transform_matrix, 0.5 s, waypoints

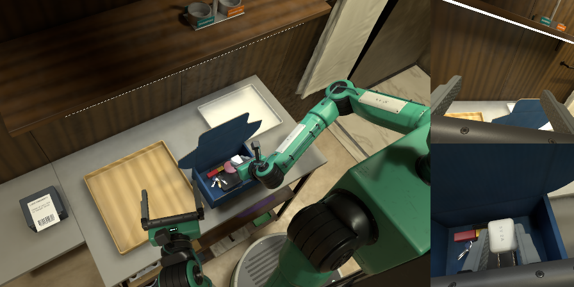R 477 121 122, 71 1 -70, 2 -100 0, 35. L 348 466 497, 93 -36 -7, -35 -93 13, 110. Base. Camera 39 606 1286, 40 -33 -85, -52 -85 9
right matrix: 0.704 0.018 0.710 0.477 0.010 -1.000 0.015 0.121 0.710 -0.003 -0.704 0.122; gripper: 0.035
left matrix: 0.112 -0.353 0.929 0.348 0.094 -0.927 -0.364 0.466 0.989 0.128 -0.071 0.497; gripper: 0.110
base: 0.000 0.000 0.000

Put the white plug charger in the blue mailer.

right matrix: 0.706 0.008 0.708 0.498 0.010 -1.000 0.001 0.122 0.708 0.007 -0.706 0.070; gripper: 0.029
left matrix: 0.111 -0.354 0.929 0.348 0.093 -0.927 -0.364 0.466 0.989 0.126 -0.070 0.497
